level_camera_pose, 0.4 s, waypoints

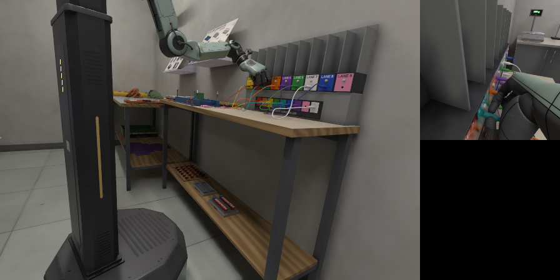R 281 -49 1116, 47 85 26, 48 0 -87, 0, tips 21 44 128, 24 71 132, 8 54 76, -14 51 67. Base. Camera 934, 2 23 97, 100 -7 0
R570488529547585526548500413000t500500500i500500500m500500500r500500500 B500500500

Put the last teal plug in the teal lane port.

R570488529546585526548500413007t501495500i499505499m500500508r500499507
